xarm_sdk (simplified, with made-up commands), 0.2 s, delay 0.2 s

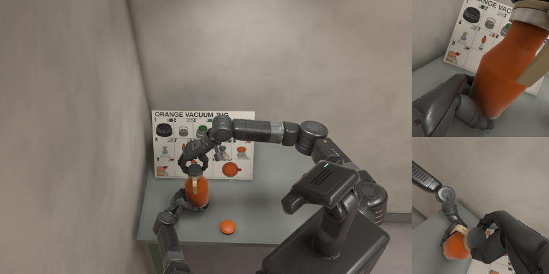R 568 -51 228, 0 -1 -100, 61 79 0, 47, tips 15 16 124, 24 78 125, 7 78 125, -10 40 63, -21 39 57. L 568 -39 25, -21 -78 -59, -97 26 1, 85, tips 15 2 125, 24 -99 126, 6 -97 126, -10 -43 56, -22 -42 51. Base. Camera -180 473 1418, 53 -41 -74, -65 -76 -4
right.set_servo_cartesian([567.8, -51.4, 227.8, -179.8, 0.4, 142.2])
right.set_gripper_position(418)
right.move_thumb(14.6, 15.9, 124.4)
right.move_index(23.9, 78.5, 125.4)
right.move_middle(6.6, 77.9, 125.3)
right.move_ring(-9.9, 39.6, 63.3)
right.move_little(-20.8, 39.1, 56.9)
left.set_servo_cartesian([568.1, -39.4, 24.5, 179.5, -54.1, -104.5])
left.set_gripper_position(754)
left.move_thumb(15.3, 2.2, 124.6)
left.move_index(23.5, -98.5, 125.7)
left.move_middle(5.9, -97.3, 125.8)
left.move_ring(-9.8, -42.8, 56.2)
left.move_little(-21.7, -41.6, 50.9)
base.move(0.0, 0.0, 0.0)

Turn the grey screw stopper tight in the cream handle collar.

right.set_servo_cartesian([568.0, -50.3, 227.1, -180.1, 0.2, 99.2])
right.set_gripper_position(281)
right.move_thumb(17.5, 36.8, 120.3)
right.move_index(23.0, 66.6, 123.5)
right.move_middle(5.5, 66.0, 122.3)
right.move_ring(-9.9, 39.8, 59.6)
right.move_little(-20.8, 39.5, 53.6)
left.set_servo_cartesian([568.1, -39.4, 24.7, 179.2, -54.1, -104.2])
left.set_gripper_position(618)
left.move_thumb(17.8, -29.1, 124.4)
left.move_index(22.5, -85.5, 127.6)
left.move_middle(5.6, -80.6, 124.6)
left.move_ring(-10.0, -42.6, 56.0)
left.move_little(-21.3, -41.6, 50.8)
base.move(0.1, -0.1, 0.0)
